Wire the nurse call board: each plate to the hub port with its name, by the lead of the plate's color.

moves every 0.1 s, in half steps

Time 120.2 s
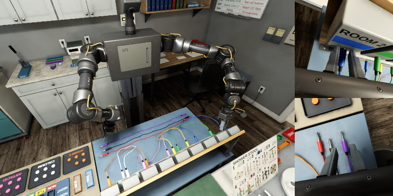C540 R418720388461590483459500591027e420620360 L621691391495595469417478448020e622595467

L481482536500498500500
L477482543
L481490536
L487498524
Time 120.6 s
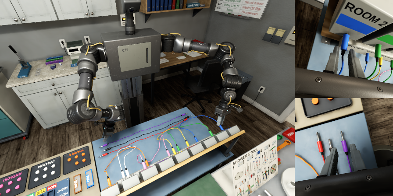C540 R418720389461590483459500591027e420620360 L617688398495595468418478447020e625593475

L492504510
hold
hold
hold
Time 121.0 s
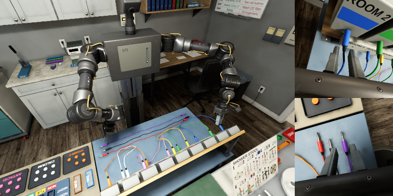C540 R418720388461590483459500591027e420620360 L616688399495595469418478447020e625593476

hold
hold
hold
L500500502
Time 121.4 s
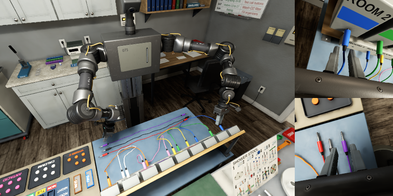C540 R418720388461590483459500591027e420620360 L616688399495595469418478447020e625593476

hold
hold
hold
L498500500500500500490
hold
